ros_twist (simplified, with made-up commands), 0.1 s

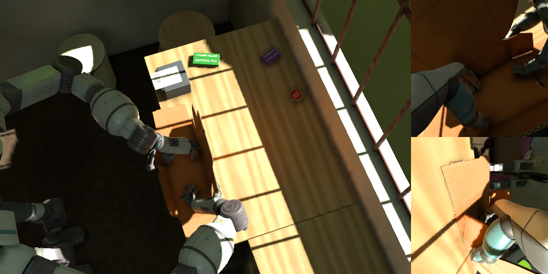R 733 -96 807, 22 83 -52, -95 7 -30, 62, tips 22 17 153, 29 99 154, 6 100 154. L 686 49 792, 0 1 -100, -100 5 0, 74, tips 19 -10 153, 30 -105 154, 5 -105 154. Base. Camera 618 -657 2644, 9 38 -92, 95 -30 -3

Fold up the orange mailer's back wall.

right_twist: {linear: {x: 0.000, y: -0.001, z: -0.035}, angular: {x: 0.00, y: 0.00, z: 0.00}}
right_gripper: {position: 0.047}
right_thumb: {thumb_x: 0.000, thumb_y: 0.000, thumb_z: 0.000}
right_index: {index_x: 0.000, index_y: 0.000, index_z: 0.000}
right_middle: {middle_x: 0.000, middle_y: 0.000, middle_z: 0.000}
left_twist: {linear: {x: 0.000, y: 0.000, z: 0.000}, angular: {x: 0.00, y: 0.00, z: 0.00}}
left_gripper: {position: 0.075}
left_thumb: {thumb_x: 0.000, thumb_y: 0.000, thumb_z: 0.000}
left_index: {index_x: 0.000, index_y: 0.000, index_z: 0.000}
left_middle: {middle_x: 0.000, middle_y: 0.000, middle_z: 0.000}
cmd_vel: {linear: {x: 0.000, y: 0.000}, angular: {z: 0.00}}
